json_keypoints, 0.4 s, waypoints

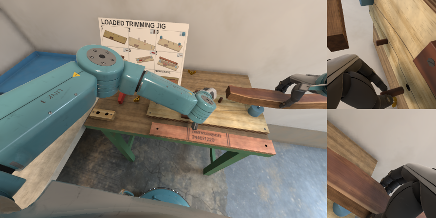R 541 -368 129, 3 -2 -100, 99 -15 3, 48, tips 15 17 124, 24 83 125, 6 76 125. L 585 -74 60, 71 41 -58, -50 87 0, 2, tips 16 -36 124, 16 -60 125, 7 -44 66. Base. Camera 170 12 489, 57 10 -82, 17 -99 0
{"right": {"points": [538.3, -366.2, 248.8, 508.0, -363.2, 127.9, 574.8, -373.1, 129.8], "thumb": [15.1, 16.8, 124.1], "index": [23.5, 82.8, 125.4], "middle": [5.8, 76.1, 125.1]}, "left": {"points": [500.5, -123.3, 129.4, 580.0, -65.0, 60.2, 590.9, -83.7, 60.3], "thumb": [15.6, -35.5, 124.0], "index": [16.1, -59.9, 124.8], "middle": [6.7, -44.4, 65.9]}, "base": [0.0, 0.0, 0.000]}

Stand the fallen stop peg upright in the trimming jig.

{"right": {"points": [537.8, -365.9, 250.9, 515.0, -363.9, 130.1, 567.2, -371.7, 131.7], "thumb": [18.4, 50.7, 114.2], "index": [21.6, 61.4, 122.1], "middle": [6.6, 64.0, 122.1]}, "left": {"points": [504.3, -117.1, 126.6, 582.0, -63.4, 52.0, 592.1, -80.7, 52.7], "thumb": [16.2, -39.3, 123.0], "index": [16.6, -56.4, 123.9], "middle": [6.7, -44.4, 66.0]}, "base": [0.1, -0.1, 0.000]}
